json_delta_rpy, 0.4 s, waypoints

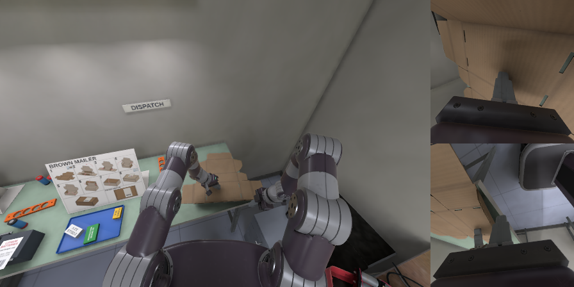R 350 -191 88, 10 43 -90, -99 -4 -13, 0. L 492 -17 17, 10 -54 -83, -1 84 -55, 0. Base. Camera 24 0 845, 72 0 -69, 1 -100 0

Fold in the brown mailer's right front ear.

{"right": {"position": {"x": -2.9, "y": -15.0, "z": -11.7}, "rotation": {"roll": 0.1, "pitch": 0.1, "yaw": 0.0}}, "left": {"position": {"x": -2.1, "y": -0.7, "z": -3.9}, "rotation": {"roll": 0.2, "pitch": 0.3, "yaw": -0.1}}, "base": {"forward": -0.2, "left": 0.2, "turn_left": 0.0}}
